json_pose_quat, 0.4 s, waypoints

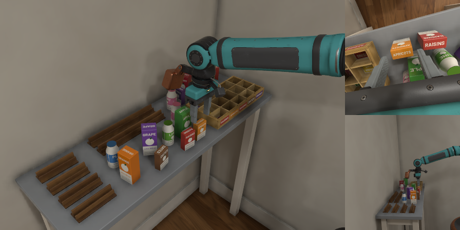R 577 215 96, 0 0 -100, -29 96 0, 56. Camera -95 701 685, 71 -40 -58, -49 -87 0
{"arm": {"position": [0.577, 0.215, 0.096], "rotation": [0.001, 0.145, -0.989, 0.001], "gripper": 0.056}}

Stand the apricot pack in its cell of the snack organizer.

{"arm": {"position": [0.577, 0.213, 0.070], "rotation": [0.002, 0.141, -0.990, 0.001]}}
